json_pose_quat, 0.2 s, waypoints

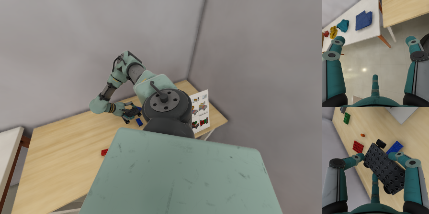R 322 -505 132, -44 -50 -74, 49 56 -67, 65, tips 0 -38 147, 36 22 147, -36 21 147. L 346 464 496, 66 -35 -66, -56 -82 -12, 142, tips 0 82 147, 71 -41 147, -71 -41 147. Base. Head -80 51. Camera 36 -75 762, 11 -62 -78, -98 -17 0
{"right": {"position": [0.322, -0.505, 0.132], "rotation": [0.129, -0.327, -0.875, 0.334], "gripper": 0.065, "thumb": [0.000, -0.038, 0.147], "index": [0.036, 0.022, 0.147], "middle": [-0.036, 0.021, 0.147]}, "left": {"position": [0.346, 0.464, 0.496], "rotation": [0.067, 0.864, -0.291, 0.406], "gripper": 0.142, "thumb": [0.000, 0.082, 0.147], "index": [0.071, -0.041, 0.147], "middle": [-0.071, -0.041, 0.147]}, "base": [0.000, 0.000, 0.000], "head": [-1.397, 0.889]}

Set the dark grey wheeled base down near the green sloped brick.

{"right": {"position": [0.408, -0.458, 0.111], "rotation": [0.112, -0.280, -0.891, 0.340], "gripper": 0.049, "index": [-0.010, 0.015, 0.129], "middle": [0.009, 0.015, 0.129]}, "head": [-1.381, 0.887]}
